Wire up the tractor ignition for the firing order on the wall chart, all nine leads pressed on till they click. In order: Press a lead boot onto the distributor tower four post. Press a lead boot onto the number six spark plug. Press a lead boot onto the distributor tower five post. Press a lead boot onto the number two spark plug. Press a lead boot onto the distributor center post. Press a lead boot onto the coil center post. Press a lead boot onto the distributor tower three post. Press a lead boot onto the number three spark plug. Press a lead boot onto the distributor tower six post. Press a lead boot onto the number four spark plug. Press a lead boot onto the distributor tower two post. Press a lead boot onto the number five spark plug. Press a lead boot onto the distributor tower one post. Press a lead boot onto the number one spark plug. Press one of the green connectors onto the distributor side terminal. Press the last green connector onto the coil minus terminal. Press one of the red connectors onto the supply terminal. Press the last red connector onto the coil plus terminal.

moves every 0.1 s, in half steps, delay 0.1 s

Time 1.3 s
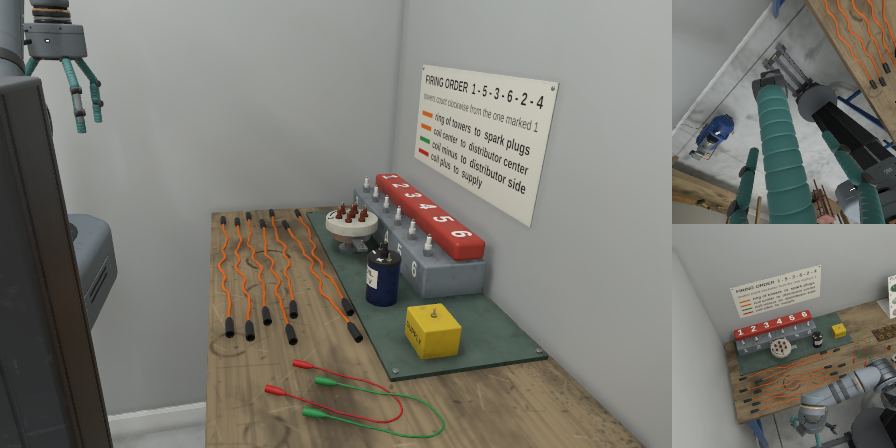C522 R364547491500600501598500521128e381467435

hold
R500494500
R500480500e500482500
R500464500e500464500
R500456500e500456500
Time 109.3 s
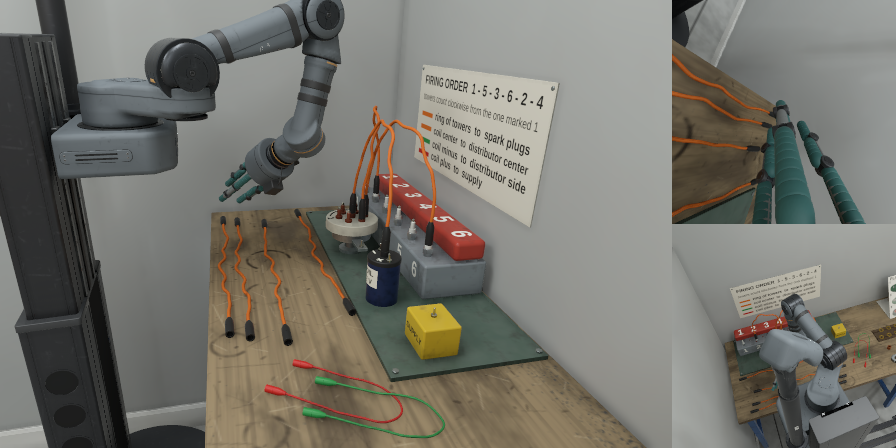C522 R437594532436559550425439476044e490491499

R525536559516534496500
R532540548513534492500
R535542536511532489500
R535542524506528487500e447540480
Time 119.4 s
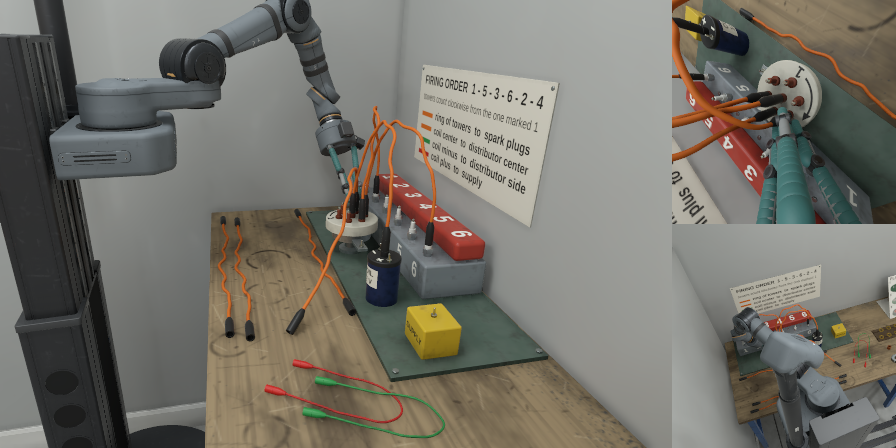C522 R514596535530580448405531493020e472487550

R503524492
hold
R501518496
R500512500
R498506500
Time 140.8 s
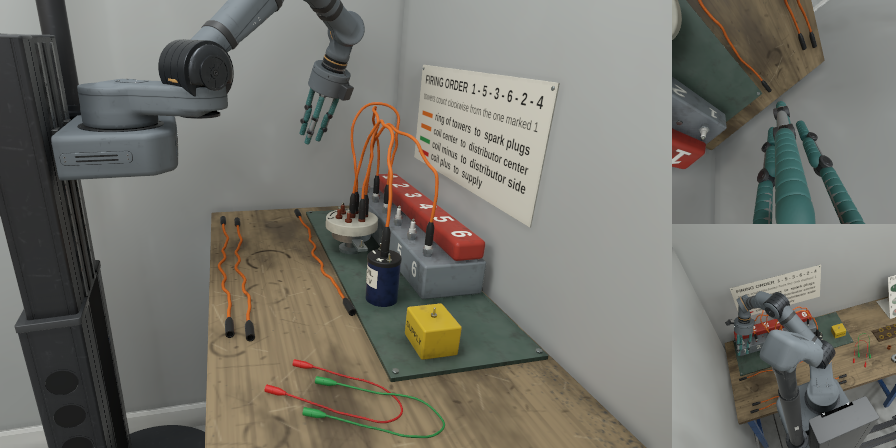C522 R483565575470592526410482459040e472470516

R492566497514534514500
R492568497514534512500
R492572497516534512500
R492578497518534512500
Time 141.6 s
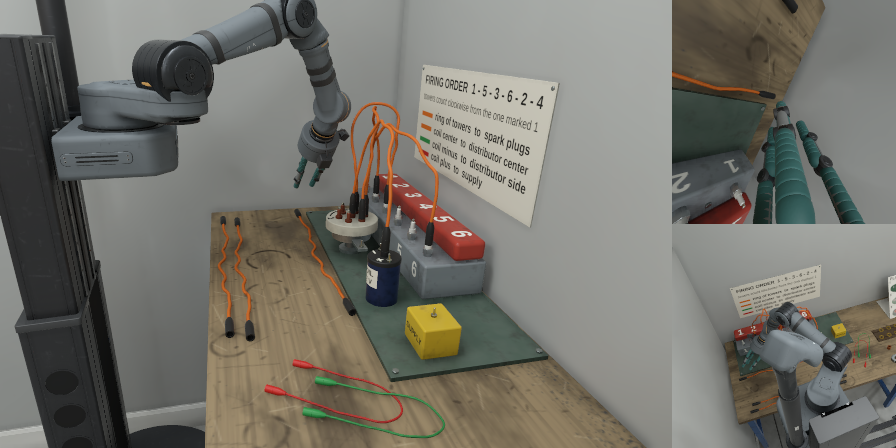C522 R479598574475577559405468501040e476490506

R491576505514520502500
R493562509510512501500
R497544512
R499526510
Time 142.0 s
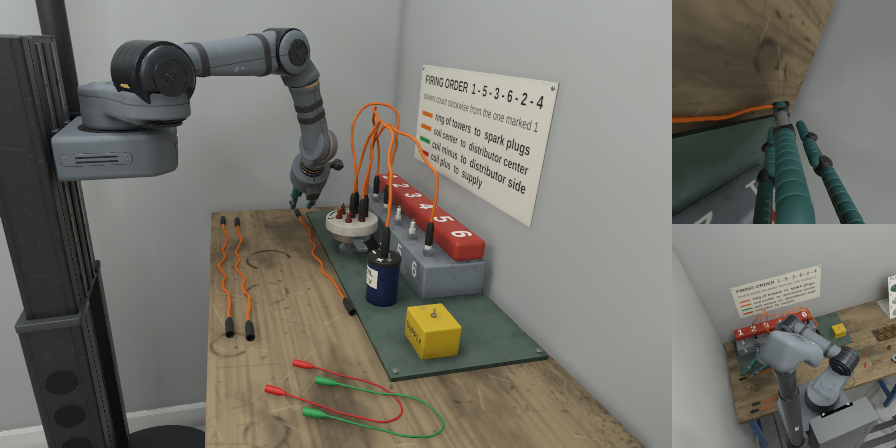C522 R477614574481571568407465511040e473508503

hold
hold
hold
hold
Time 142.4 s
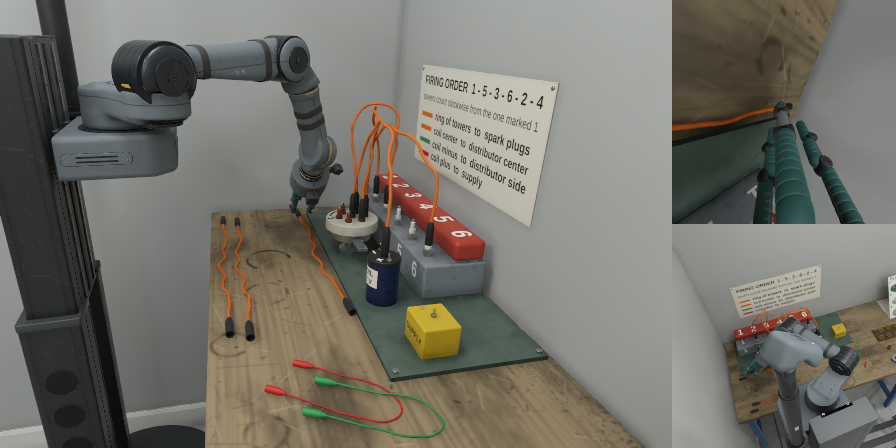C522 R477616575481571568407465511040e473512504

R496506515500502500493
R490512530502502502500
R486518536
R490522533502502500500
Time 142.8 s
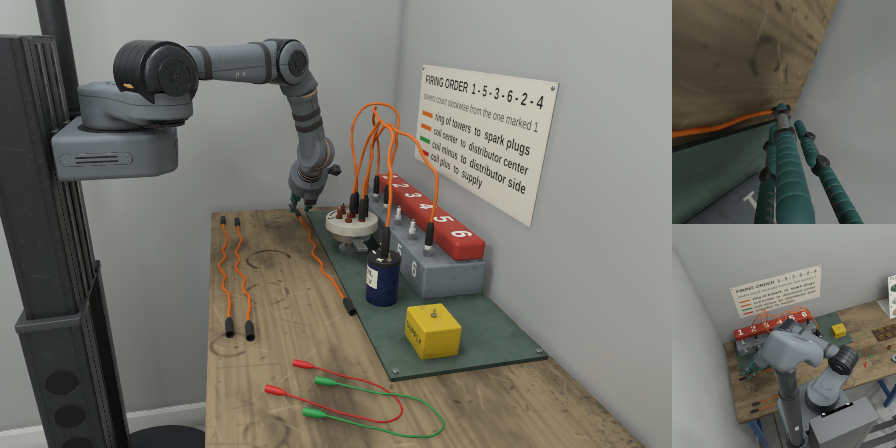C522 R475617579481570569407464511033e472513506

R492524529
R491526523502502500500
R496522519
R497516512
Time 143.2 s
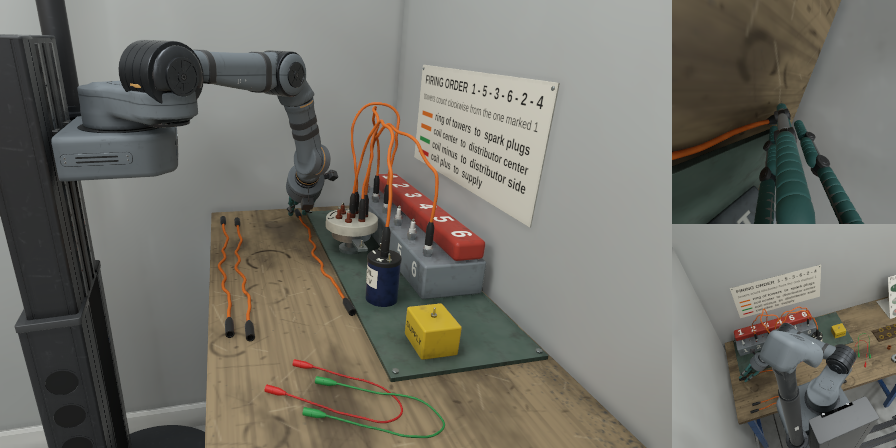C522 R473623585482569570407464512033e471519510

R499508506
hold
R498502500500500500477
hold
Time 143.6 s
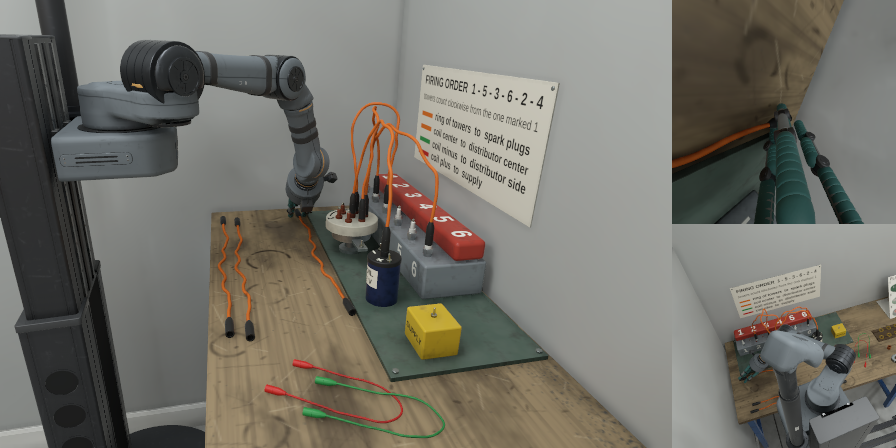C522 R473624586482569570407464512033e470521511

hold
hold
hold
hold
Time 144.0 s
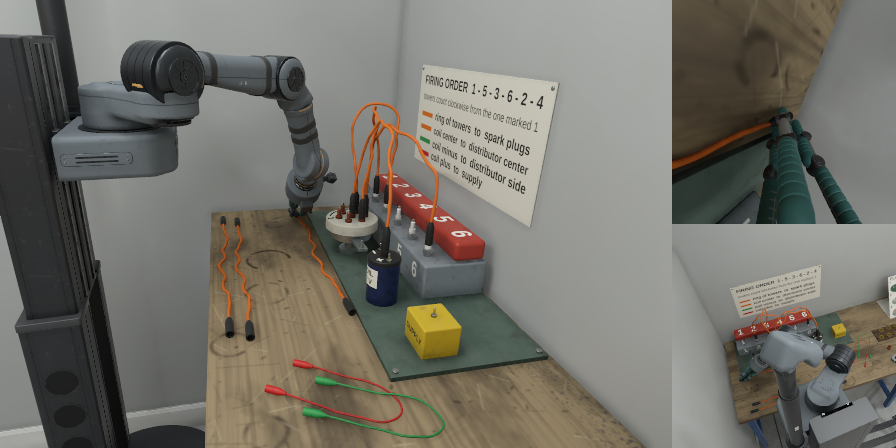C522 R473624586482569570407464512021e470522511

hold
hold
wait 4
R502500500
hold
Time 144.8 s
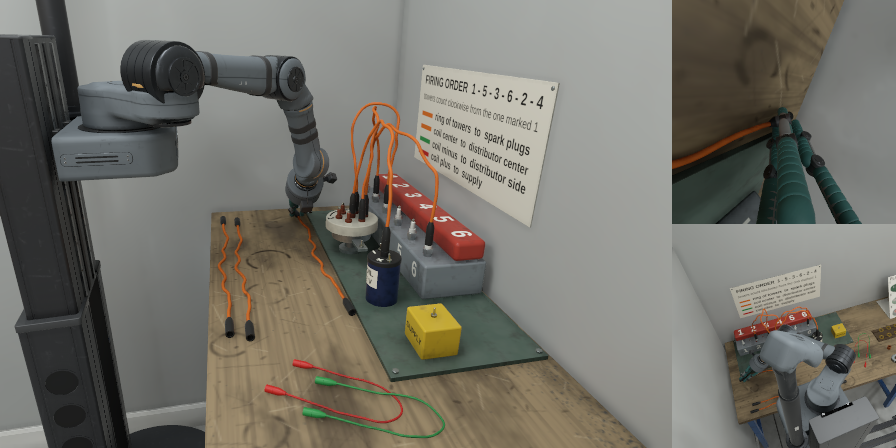C522 R473624586482569570408464512020e470522511

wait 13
Re537466558
hold
hold
hold
R500498500
Re535468558
hold
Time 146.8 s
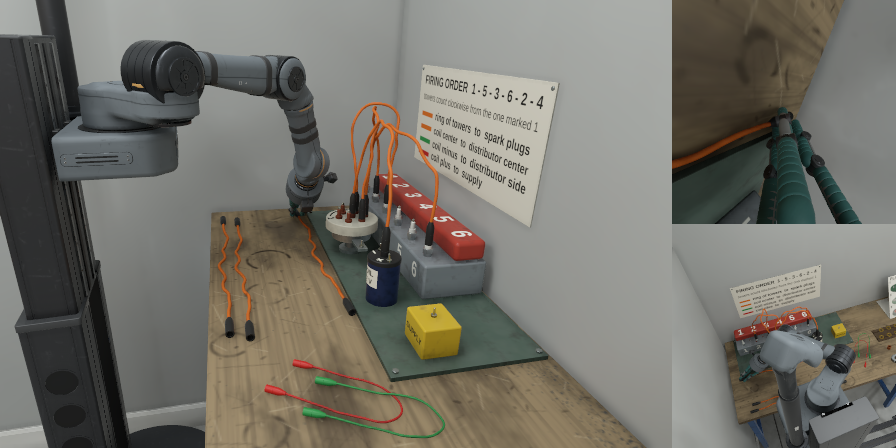C522 R473624586482569570407464512020e470522511

R498500502
hold
hold
Re581450619
Re659446696
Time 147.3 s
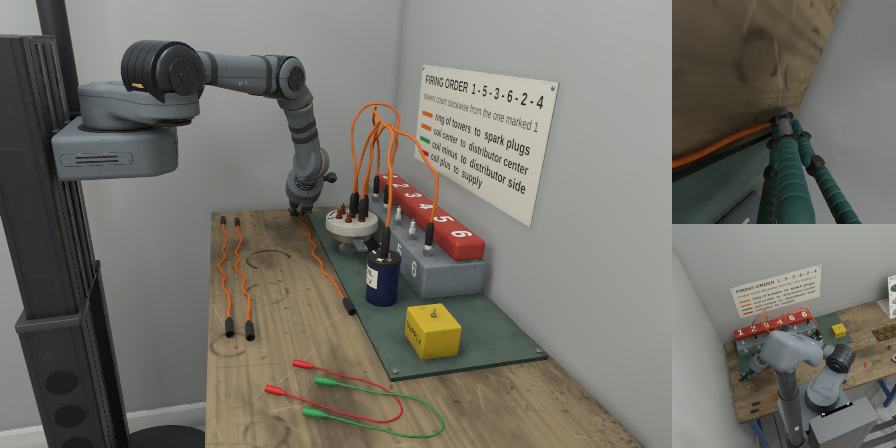C522 R473624587482569570408464512020e470521511

Re627464668
Re587486614
R498484500
R497460494
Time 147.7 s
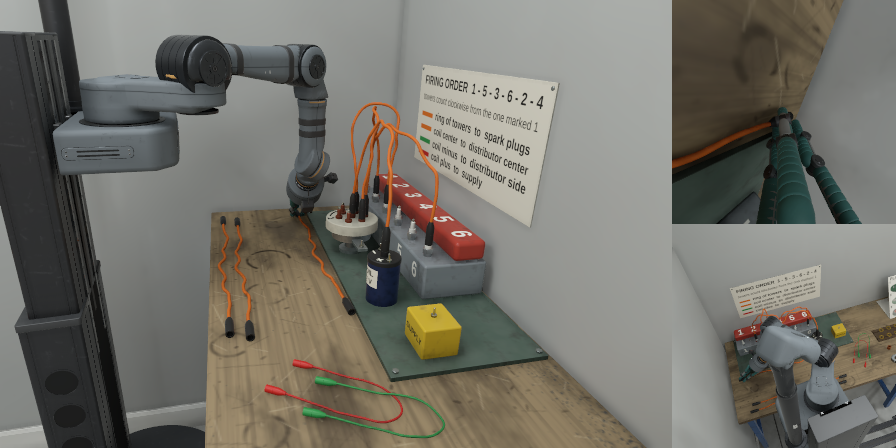C522 R473625587482569570408463512020e480515526

R500442480496494497500
R499432458487486490500
R494428438480478486500
R493430426478474485500
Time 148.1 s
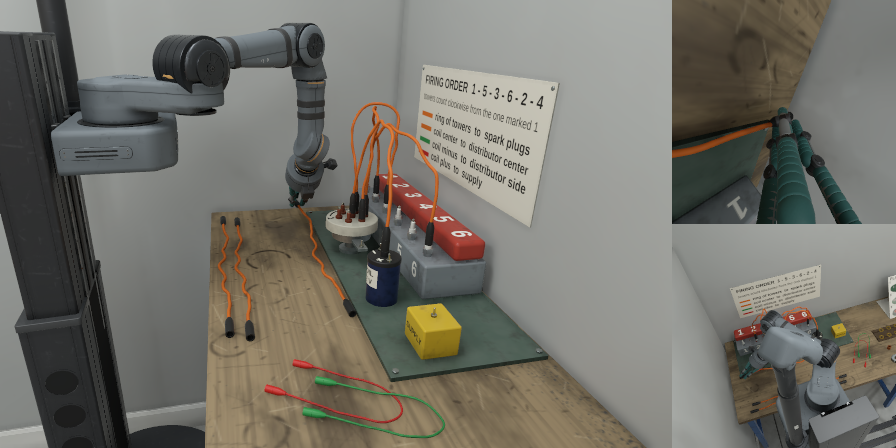C522 R473613583482572567406468509020e479502524

R497440428478470487500e534394548
R498452438478468489500e527408557
R491446441474462489500
R472430423468452484500
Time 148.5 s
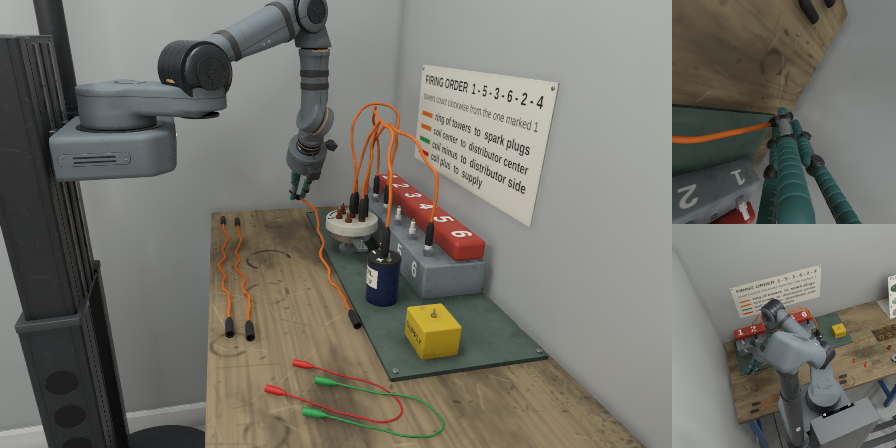C522 R476605571481581556403477499020e483487523

R458430404465446478500
R461436400465442474500
R481454414465446474500
R506478449473462479500
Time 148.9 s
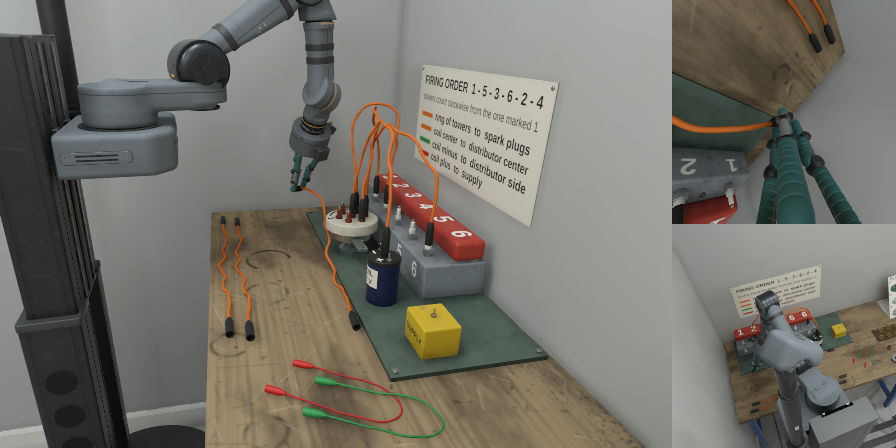C522 R474594560477590536404485477020e478471526

R514490466480468482500
R516490468484468482500
R510488470483470480500
R508488471485470478500
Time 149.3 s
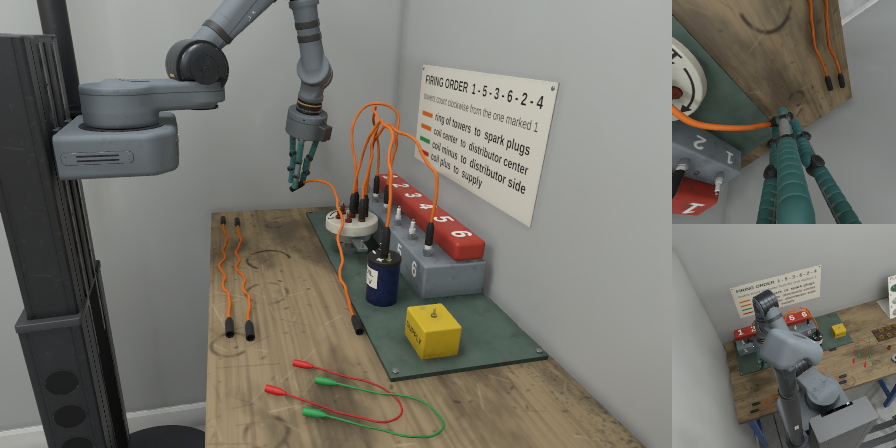C522 R476590551485597517411494454020e469463526

R511490472487470477500
R511492472489470477500
R511494474491472479500
R508496481494478481500
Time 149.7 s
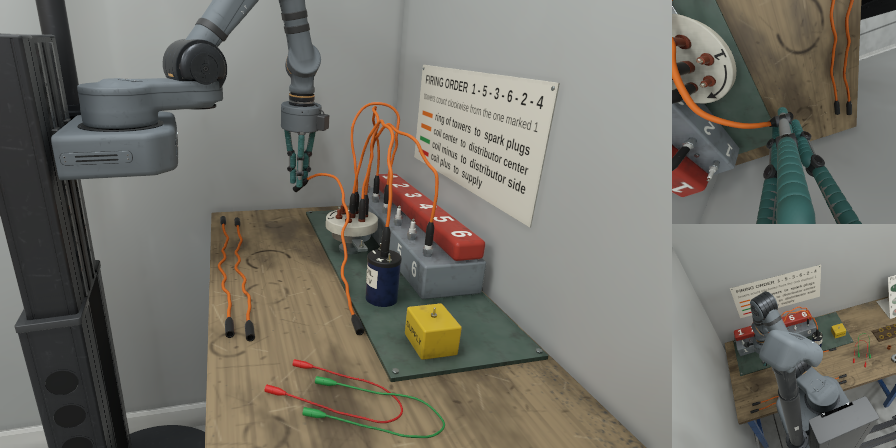C522 R479588545499600506423503436020e463459527

R506496485494482485500
R506496487496482486500
R508494487496482486500
R508492485496484484500
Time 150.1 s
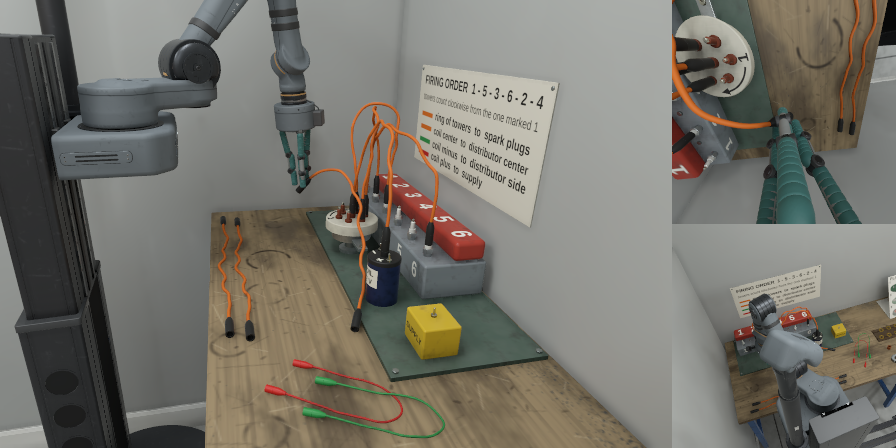C522 R480587541510599504435510425020e458458529

R508492485496484484500
R508492483496482482500
R511492478498478482500
R513492476498478480500
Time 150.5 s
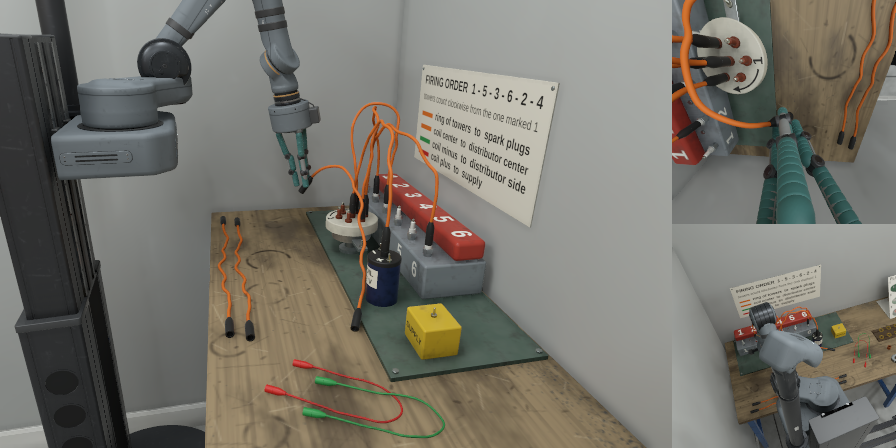C522 R481586539519598505444514418020e447459528

R517492476499474478500
R516492470499472476500
R518492468501470476500
R522490465503470475500
